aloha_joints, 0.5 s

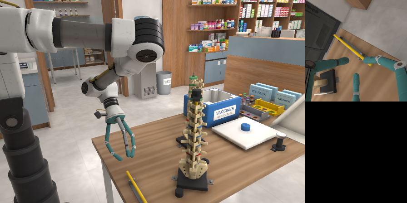R joints 88 23 -132 128 77 -100 24, 341 -237 93, -4 -70 -72, 4 72 -70, 38, tips 0 -25 199, 22 13 200, -22 13 199. Torso joints 408. Base. Camera 111 -860 566, 46 81 -36, 87 -50 -3
[1.530, 0.403, -2.297, 2.228, 1.347, -1.745, 0.422, 0.21, 0.000, -0.025, 0.199, 0.022, 0.013, 0.200, -0.022, 0.013, 0.199, 0.408, 0.000, 0.000, 0.000]

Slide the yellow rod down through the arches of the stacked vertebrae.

[1.461, 0.377, -2.338, 2.170, 1.288, -1.725, 0.429, 0.22, 0.000, -0.025, 0.199, 0.022, 0.013, 0.200, -0.022, 0.013, 0.199, 0.409, 0.000, 0.000, 0.000]
